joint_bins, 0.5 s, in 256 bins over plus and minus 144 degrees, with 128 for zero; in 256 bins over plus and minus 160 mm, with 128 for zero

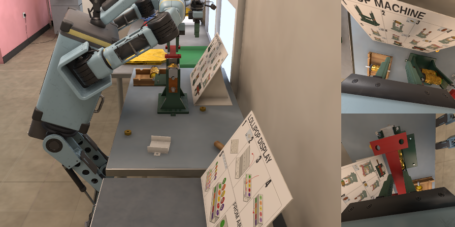R joints 143 12 -92 89 -62 95 -2, 438 2 274, 0 -1 -100, -98 18 0, 28. L joints 139 19 -95 59 -72 105 -149, 593 164 301, 0 0 -100, -17 -99 0, 42. Torso joints 430. Base. Camera 141 -1623 762, 15 88 -45, 98 -17 0

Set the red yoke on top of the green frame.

128 128 128 128 128 128 128 43 128 128 128 128 128 128 128 98 128 128 128 128
